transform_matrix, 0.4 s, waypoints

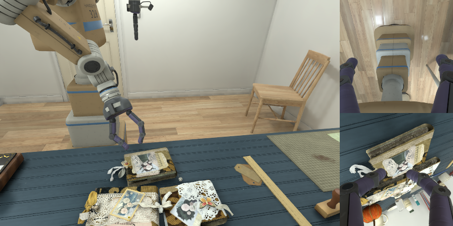R 253 -571 79, 37 -49 -79, 89 -6 45, 33, tips 0 -25 146, 0 24 146. L 282 -35 329, 0 0 -100, 0 -100 0, 126, tips 0 75 146, 0 -74 147. Camera 284 -1035 447, 16 85 -50, 99 -16 3
right matrix: 0.275 0.888 0.368 0.253 0.867 -0.064 -0.494 -0.571 -0.415 0.455 -0.788 0.079; gripper: 0.033; thumb: 0.000 -0.025 0.146; index: 0.000 0.024 0.146
left matrix: 1.000 -0.001 -0.003 0.282 -0.001 -1.000 0.003 -0.035 -0.003 -0.003 -1.000 0.329; gripper: 0.126; thumb: 0.000 0.075 0.146; index: 0.000 -0.074 0.147

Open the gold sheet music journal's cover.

right matrix: 0.278 0.885 0.374 0.244 0.865 -0.062 -0.497 -0.566 -0.417 0.462 -0.783 0.078; thumb: 0.000 -0.026 0.146
left matrix: 1.000 -0.001 -0.001 0.282 -0.001 -1.000 0.002 -0.036 -0.001 -0.002 -1.000 0.329
